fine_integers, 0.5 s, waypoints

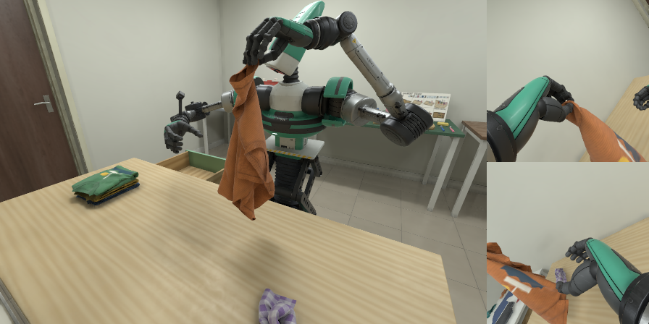R 543 -130 1091, 15 98 -15, 99 -15 1, 59, tips 15 10 124, 21 84 125, 4 84 125, -13 84 121, -28 87 109. L 545 96 1300, 52 -44 -73, -56 47 -68, 0, tips 16 -47 121, 22 -59 126, 4 -55 124, -12 -52 122, -28 -54 109. Base. Camera 1025 373 1286, -78 -49 -38, -53 85 -1
54278,-12956,109086,-14371,-12379,-12467,5915,1482,989,12414,2104,8411,12535,396,8397,12544,-1257,8433,12143,-2777,8699,10941,54544,9626,130012,-11362,24110,-9503,0,1594,-4658,12148,2215,-5865,12574,357,-5465,12421,-1249,-5186,12173,-2761,-5381,10938,0,0,0

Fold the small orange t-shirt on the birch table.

54273,-12955,109087,-14372,-12379,-12465,5957,1494,1021,12412,2100,8366,12535,401,8355,12550,-1253,8453,12144,-2754,8617,10944,54533,9632,130030,-11363,24109,-9507,0,1721,-5706,11642,2079,-4838,12216,394,-5126,12253,-1250,-5226,12174,-2750,-5425,10939,-2,-14,2
